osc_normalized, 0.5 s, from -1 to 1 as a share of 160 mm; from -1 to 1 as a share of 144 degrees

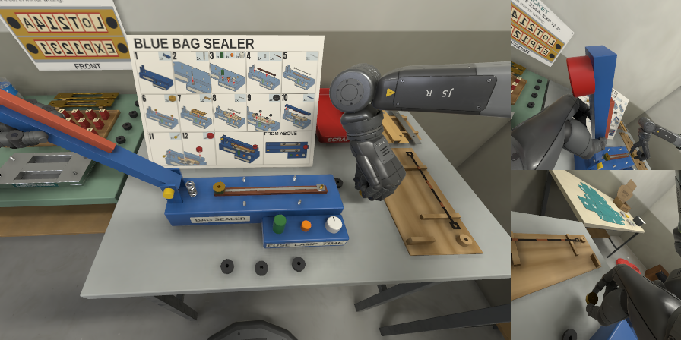R 417 -267 54, 0 0 -100, -85 -53 0, 8, tips 15 30 124, 16 64 125, 7 44 70, -10 40 62, -21 39 56. L 432 269 243, -3 -99 -17, -100 3 0, 16, tips 15 -25 124, 15 -66 126, 6 -45 62, -10 -43 55, -22 -41 51. Base. Head -4 40. Camera 167 -5 445, 63 -5 -77, -7 -100 1

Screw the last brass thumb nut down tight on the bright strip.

[-0.001, 0.131, 0.290, 0.001, 0.000, 0.368, 1.00, 0.000, 0.000, 0.000, 0.000, 0.000, 0.000, 0.000, 0.001, -0.017, 0.001, 0.006, -0.018, -0.004, -0.001, -0.011, 0.000, 0.000, 0.000, 0.000, 0.000, 0.000, 0.98, 0.000, 0.000, 0.000, 0.000, 0.000, 0.000, 0.000, 0.000, 0.000, 0.000, 0.000, 0.000, 0.000, 0.000, 0.000, 0.000, 0.000, 0.000, 0.000, 0.000]
